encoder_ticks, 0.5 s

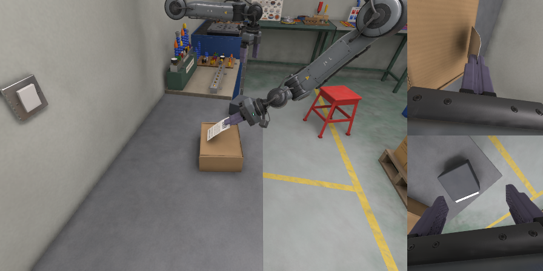R joints 20 19 -138 119 14 -92 34, -110 -69 285, 0 -1 -100, -100 7 0, 94. L joints 17 40 -101 79 33 3 -48, 287 110 163, 55 -64 -54, 35 -41 84, 0. Torso joints 768. Base. Camera 892 526 671, -58 -53 -62, -67 74 0
2274,2264,478,3400,2210,1005,2437,94,2238,2504,893,2952,2423,2080,1500,0,768,0,0,2048

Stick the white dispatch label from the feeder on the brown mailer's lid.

2274,2265,478,3400,2210,1005,2437,94,2202,2447,912,2815,2438,2148,1531,0,768,0,0,2048
